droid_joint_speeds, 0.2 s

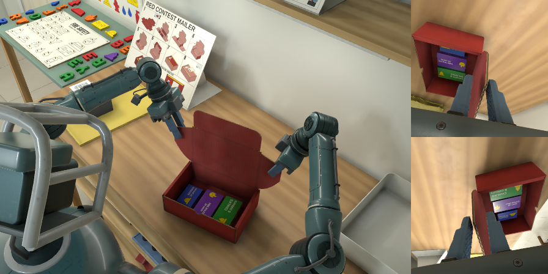R joints 79 36 -59 64 93 -97 -62, 583 -214 188, 0 42 -91, -100 1 0, 22. L joints 83 24 -68 65 95 -88 -48, 583 88 188, 1 -42 -91, 100 3 0, 22. Torso joints 340. Base. Camera -145 -402 997, 63 35 -69, 49 -87 0

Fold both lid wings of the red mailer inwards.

[-0.01, 0.00, 0.00, 0.01, 0.00, 0.01, 0.00, 0.80, -0.01, -0.01, 0.00, 0.00, -0.01, 0.01, 0.00, 0.81, -0.003, 0.000, 0.000, 0.00]
